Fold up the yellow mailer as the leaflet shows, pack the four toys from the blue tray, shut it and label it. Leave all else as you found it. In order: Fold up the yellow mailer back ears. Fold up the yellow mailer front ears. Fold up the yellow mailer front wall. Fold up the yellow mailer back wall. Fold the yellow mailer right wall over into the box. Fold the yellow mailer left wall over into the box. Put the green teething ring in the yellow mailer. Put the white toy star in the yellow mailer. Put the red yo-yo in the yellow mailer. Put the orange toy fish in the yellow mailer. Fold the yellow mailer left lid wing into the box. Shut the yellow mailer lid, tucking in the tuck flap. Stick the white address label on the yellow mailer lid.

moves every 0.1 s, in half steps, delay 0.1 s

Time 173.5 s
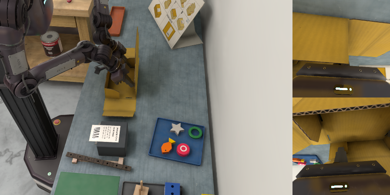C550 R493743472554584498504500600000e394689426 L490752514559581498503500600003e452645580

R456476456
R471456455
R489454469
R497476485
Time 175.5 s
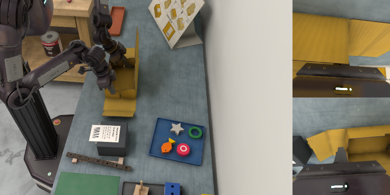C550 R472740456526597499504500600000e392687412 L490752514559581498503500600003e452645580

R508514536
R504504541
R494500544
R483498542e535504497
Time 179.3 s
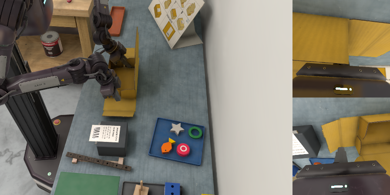C550 R479732442530595503503495600000e377683411 L490752514558581498503500600003e452645580

R496510472502500497500e488498513
R493522440504500495500e466494545
R491534423505500496500e466496567
R490544427508500496500e485500566
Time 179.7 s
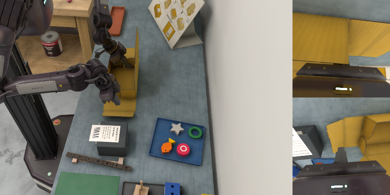C550 R479734437531595504503494600000e374682414 L490752514558581498503500600003e452645580

R494550452507500498500e499502537
R499550482507498498500e506504512
R500534503508498499500e510504510
R500512513511498498500
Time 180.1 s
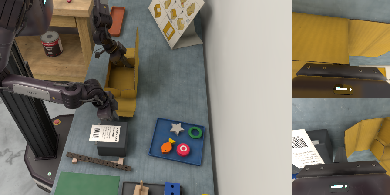C550 R478745424533594511502488599000e373682424 L490752514558581498503500600003e452645580

R501496521514498495500
R501488526516498492500
R501484536516498489500
R503482540515498487500
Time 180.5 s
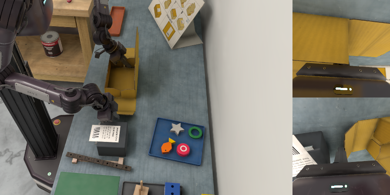C550 R478746428536591521500478597000e374683431 L490752514558581498503500600003e452645580

R500474543512500484500e473488499
R500462546509500484500e464482488
R501456548507500485500e463480492
R502460550502502487500e465480483
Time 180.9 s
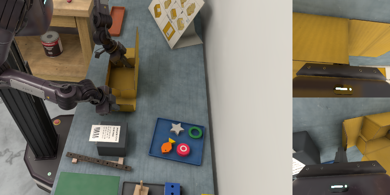C550 R478740437546584529497469595000e369680432 L490752514558581498503500600003e452645580

R501466551502500491500e472484484
R500470553
R501480538
hold
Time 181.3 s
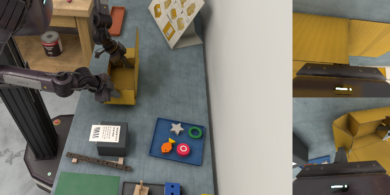C550 R479732448552580530495468595000e363676430 L490752514558581498503500600003e452645580

hold
hold
R500502500500500500540
R502504501501500498540
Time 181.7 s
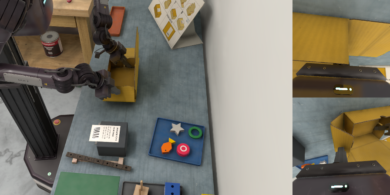C550 R479731450551580530495468595000e363676430 L490752514558581498503500600003e452645580

R503504502503500500540
R504504501503500500540
R504506501503500500540
R503506500503500500540
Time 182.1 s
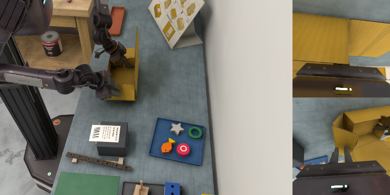C550 R479732450552580531495467594024e364677431 L490752514558581499503500600003e452645580

R503504500501500498527
R504504505501500498500
R505508524506498499500
R510510543508498499500
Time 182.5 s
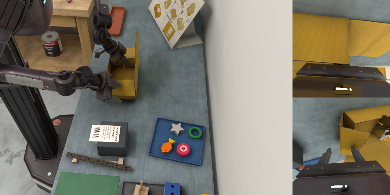C550 R480733451552579532494465594065e364677431 L490752514558581499503500600003e452645580

R512510550508498499500
R514510548e512508494
R516516545495502496500e509508472
R515520537488506493500e508508473
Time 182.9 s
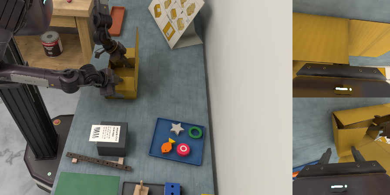C550 R482735461552577538493460591066e367679432 L490752514558581499503500600003e452645580

R505514519490504497500e504504488
R501504506
hold
hold
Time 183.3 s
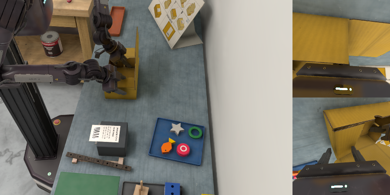C550 R484737466554578532494466594066e368680428 L490752514558581499503500600003e452645580

R501502498494502498478
R502504497488504499500
R502504494486506499500
R504504495484506501500
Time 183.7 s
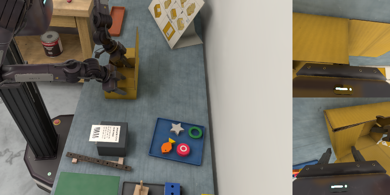C550 R485738466555578529494468595066e368680427 L490752514558581499503500600003e452645580

R507514498480506503500
R510526497476508502500
R510536500473508502500
R511540498473508502500
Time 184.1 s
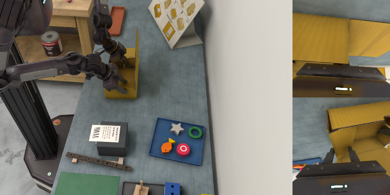C550 R486740465556582514500484599044e374683425 L490752514558581499502500600003e452645580

R511534498479506501500
R508526499486504502500
R504514498
hold
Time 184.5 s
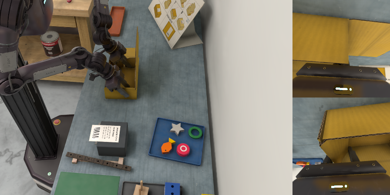C550 R488747465555584499504498600044e383686427 L490752514559581499502500600003e452645580

hold
hold
R498502486498500499460
R498502476498500499460
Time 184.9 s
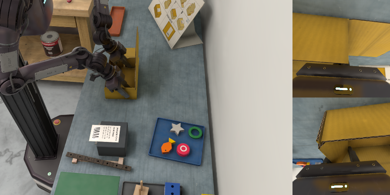C550 R488748465555584498504500600044e383686427 L489752514558581499502500600003e452645580

R500502477499502502460
R501500483
hold
R501498486498502499469
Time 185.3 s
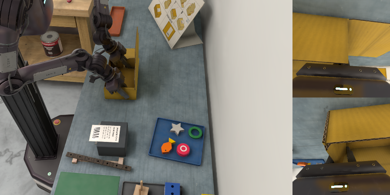C550 R488749463554584498504500600026e382686426 L489752513558581498503501600003e452645580

hold
hold
hold
hold
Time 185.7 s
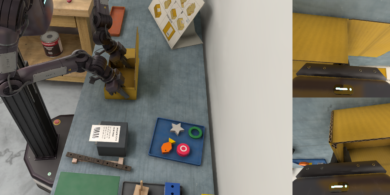C550 R488748461554584497505500600012e382686425 L489752513558581498503501600003e452645580

hold
hold
hold
hold
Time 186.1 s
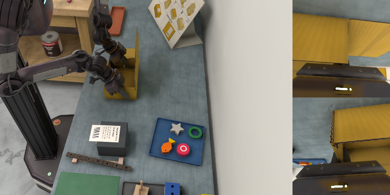C550 R488748461554584497505500600010e382686425 L489752513558581498503501600003e452645580

hold
R500504500488500496507
R502508497476500495500
R504512495469502494500
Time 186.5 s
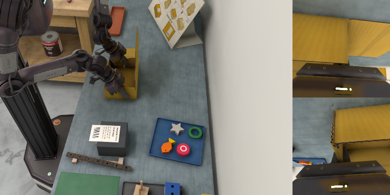C550 R488749461554584495503504600009e383686425 L489752513558581498503500600003e452645580

R505516494466502495507
R504520495475502496507
R501532496485504496507
R500542497493504500507
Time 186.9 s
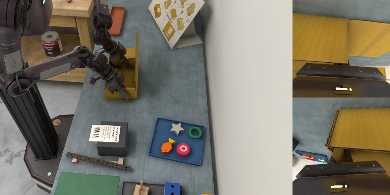C550 R489749460557581483503518598019e388688427 L489752513558581499502500600003e452646579

R500548497494502501507
R501544498
R503540500494502495507
hold
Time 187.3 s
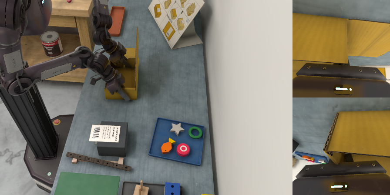C550 R489751460554582483503519598020e390688428 L489752513558581499502500600003e452646579

hold
R503538500495502494490
hold
R504538498493502492500
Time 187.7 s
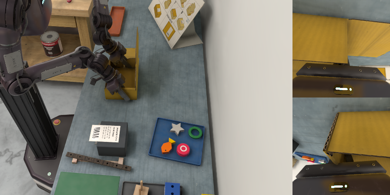C550 R489751460554582483503519598020e390688428 L489752513558581499502500600003e452646579

hold
R504502501500500500500 L504502501500500500500
hold
L503502502
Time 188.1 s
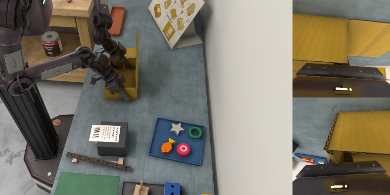C550 R489751460552584484503516599019e389688428 L490752514558581499502500600003e451646580

hold
hold
R495514496489500492500 L494508501
R495522494485500486500 L493514502500502497500
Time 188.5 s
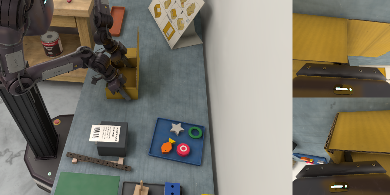C550 R489751460553584484503516599018e389688428 L490752514558581499502500600003e452646580

R495526494484502485500 L492514504
hold
R493526492488504486500
L492514501
hold
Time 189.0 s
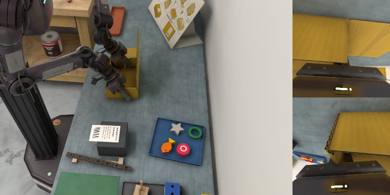C550 R490751460553583483502518598019e390688428 L490752514558582499502500600003e451646580

R493526492488504486508
hold
R493528492
R493534492
R493540492490504487508
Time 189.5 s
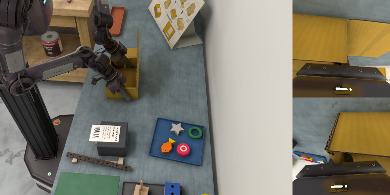C550 R490751460554583483502519598020e390688428 L490752514558582499502500600003e451646580

R492544494
R492548494491506488508
R492546494493504490508
R502500501500500500500 L502500501500500500500
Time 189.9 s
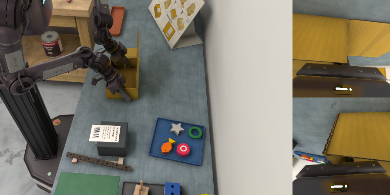C550 R490752460554582482503520598022e390688429 L490752514558582499502500600003e451646580

hold
R503502500
L497500498
hold
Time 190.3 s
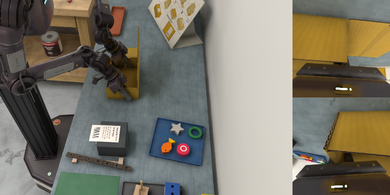C550 R490751460554582482502520598021e390688429 L491752514557582499502500600003e451646580

R497508498501500498490 L497500498500500500511
R497516500511500498500
R498522503521500499500
R499528502525500497500
R498532499524500495500 L494490498
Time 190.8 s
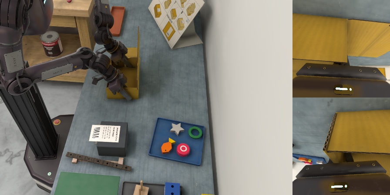C550 R490751461553584489503511599021e388688428 L491752514557582499502500600007e451646580

R500532497512498494482 L487460500
L480430500e486470535
L476418499
L478424513
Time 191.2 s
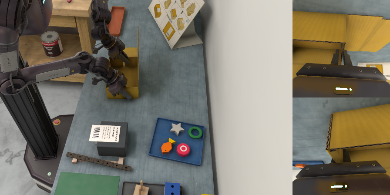C550 R490751462553585499503500600010e385686427 L487743514557582499502500600014e449642585

L489452554
L502480577
L504496551
L503500515
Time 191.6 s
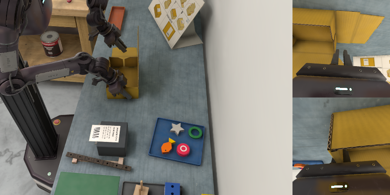C550 R490751462553585499502500600009e384686426 L484732524557582499502500600014e441634596

L504500498501500498500
hold
L501500498500500500500
hold
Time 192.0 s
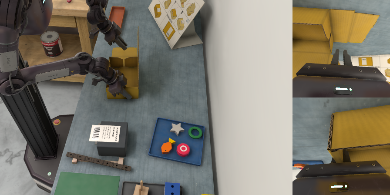C550 R490751462553585499502500600009e384686426 L484732526558581499502500600014e440633597

L502508511499500504500
L501528548501500516500
L498544582502498527500e468486526
L496550598501498531500e470482523
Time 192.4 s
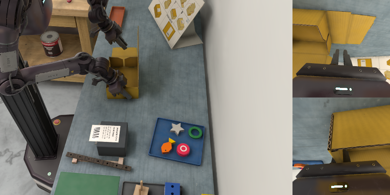C550 R490751462553585499502500600009e384686426 L484734531554584499502500600014e437632599

L497550596499498532500e478484516
L496550595500498533500e488490509
L495548582501498528500e499498502
L500542543501500516500
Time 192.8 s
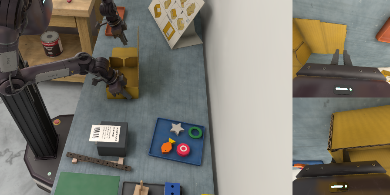C550 R490751462553585499502500600009e384686426 L483746553532595499501500600014e432629603

L501536508
L501526496
L499518494
L502508491
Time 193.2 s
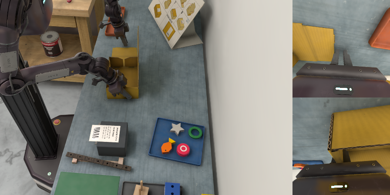C550 R490751462553585499502500600009e384687426 L482753558526597500501500600014e434631601

L503504487
L501504483
L500502480
L502498484
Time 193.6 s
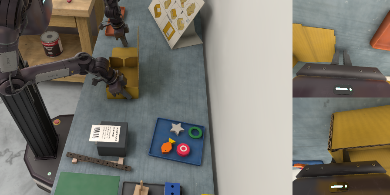C550 R490751462553585499501500600009e384687426 L482754558526597500500500600012e435632601

L503492490
L503484490494500501500
L503478487488502499500
L502472484479502494500
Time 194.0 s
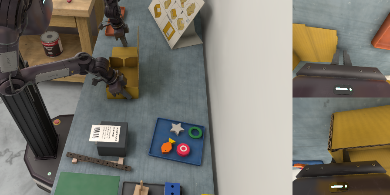C550 R490751462553585499502500600009e384687426 L482753556525597499500501600012e434632601

L503468480473504492500
L502470471470504487500
L503474460469504484500e462492517
L502482441475504483500e482500507
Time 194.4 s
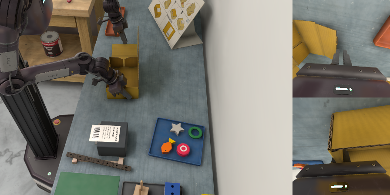C550 R490751462553585499502500600009e384687426 L482747555530594486502514599012e425628606

L501484426481504483500e494508501
L501472420483504482500
L503462434489500484500
L503450450494498485500
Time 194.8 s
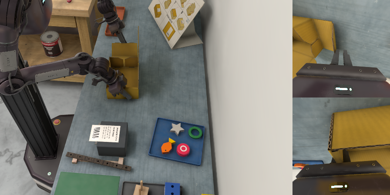C550 R490751462553585499502500600009e384687426 L482742543543585470508530595013e422629607

L503454450496500489500
L502462444
L502472448498500499500
L501486468
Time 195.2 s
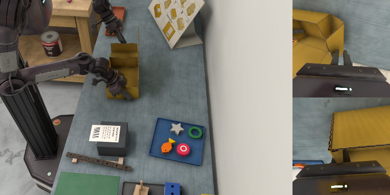C550 R490751462553585499502500600009e384687426 L482731532550580467509533594013e421628608

L501498488500500500500
hold
hold
L502502497500500500540
